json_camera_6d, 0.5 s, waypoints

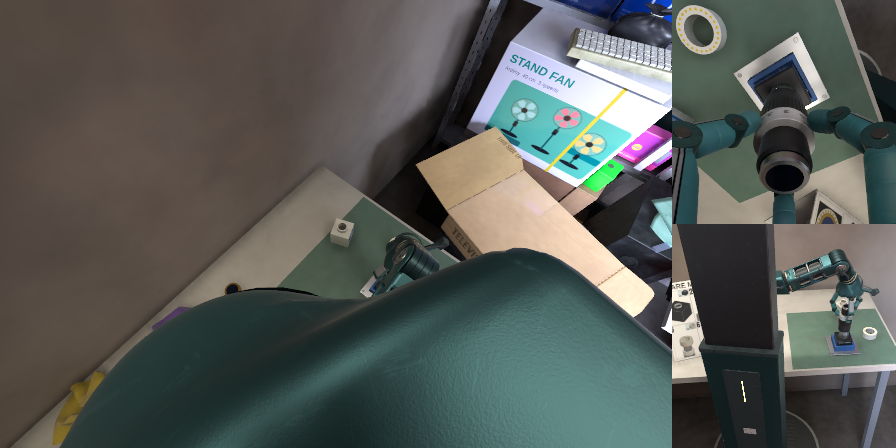R 155 126 789, -1 47 88, -19 87 -46, 45, tips 0 -31 152, 27 15 152, -27 16 153. Base. Camera 915, 0 -46 -89
{"arm": {"position": [0.155, 0.126, 0.789], "rotation": [0.982, 0.171, -0.083, -0.190, 0.866, -0.462], "gripper": 0.045, "thumb": [0.000, -0.031, 0.152], "index": [0.027, 0.015, 0.152], "middle": [-0.027, 0.016, 0.153]}, "base": [0.000, 0.000, 0.000]}

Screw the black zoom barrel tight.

{"arm": {"position": [0.155, 0.126, 0.788], "rotation": [0.995, -0.087, 0.051, 0.101, 0.881, -0.463], "gripper": 0.053, "thumb": [0.000, -0.035, 0.152], "index": [0.030, 0.017, 0.153], "middle": [-0.030, 0.017, 0.153]}, "base": [0.000, 0.000, 0.001]}
